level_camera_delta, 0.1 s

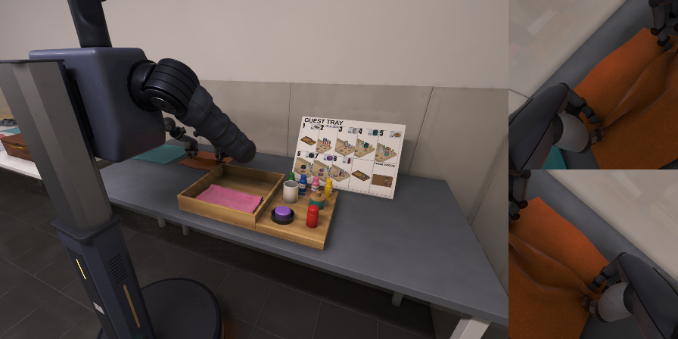R -189 516 1174, -8 100 2, 30 0 96, 2, tips 15 35 124, 16 59 125, 6 43 73, -9 40 65, -22 40 58. L -355 515 1257, 4 99 -10, -66 -4 -75, 0, tips 15 -36 124, 16 -57 125, 7 -44 66, -10 -42 59, -22 -41 54. Base. Camera 534, -1 43 90, 100 2 0

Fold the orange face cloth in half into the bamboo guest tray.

R500500500500500500499t500501500i500498500m500500500r500500500l500500499 L500501500t500499500i500500500m500500503r500501502l501501502 B500500500
